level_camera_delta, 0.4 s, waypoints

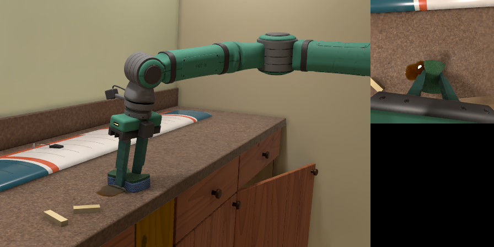R -127 342 1046, -13 98 11, 63 0 78, 42. Camera 362, 1 19 98, 100 -4 0

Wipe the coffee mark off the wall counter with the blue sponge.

R455505448500500500499
